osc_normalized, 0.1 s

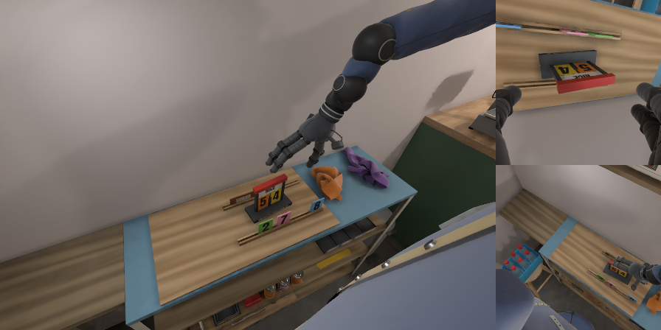R 550 -139 235, 14 38 -91, -6 92 38, 144, tips 0 -84 177, 15 83 178, -15 82 178. Camera 133 195 701, 68 -29 -68, -40 -91 -1

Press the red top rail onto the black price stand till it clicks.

[-0.037, -0.060, 0.033, 0.069, -0.006, 0.001, -0.90, 0.000, 0.000, 0.000, 0.000, 0.000, 0.000, 0.000, 0.000, 0.000]
